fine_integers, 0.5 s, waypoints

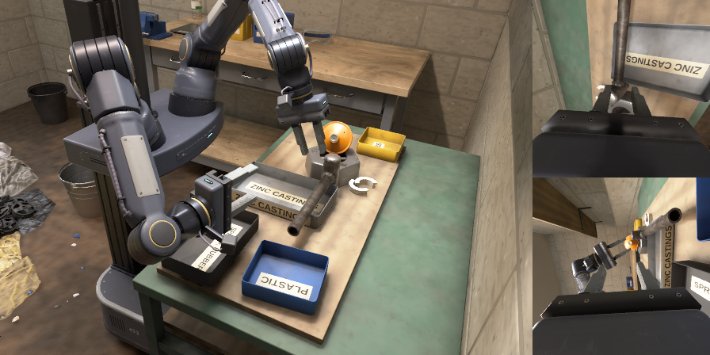R 521 -340 1055, 26 96 -2, -1 -1 -100, 56. L 570 -106 1033, 37 -1 -93, -93 1 -37, 36. Base. Camera 812 -927 1501, -34 77 -55, 90 43 4
52146,-33983,105533,-15756,2188,-2018,5559,56963,-10599,103340,-20005,20290,-3945,3587,0,0,0

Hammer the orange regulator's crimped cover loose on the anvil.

52144,-33974,105542,-15761,2189,-2018,5559,59641,-10573,98055,-20084,20199,-3924,3587,1,-2,-1
